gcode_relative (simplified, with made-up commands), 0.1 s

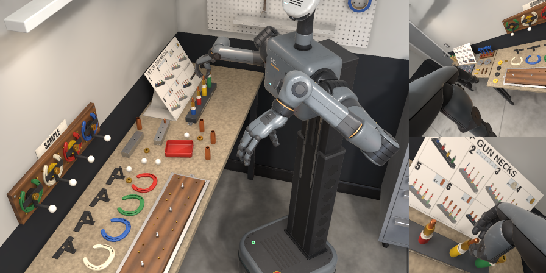R 144 -689 1016, -1 0 -100, 60 -80 0, 18, tips 16 30 124, 25 64 124, 6 64 124, -13 40 66. L 472 381 1430, 0 0 -100, -100 0 0, 96, tips 17 13 122, 29 -106 123, 6 -107 125, -18 -107 121. Base. Camera 1051 1259 2318, -33 -71 -63, -90 44 -3

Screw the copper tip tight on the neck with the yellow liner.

T1 G91 G1 X-0.7 Y0.4 Z-1.5 A0.0 B-0.1 C11.1 S18.3
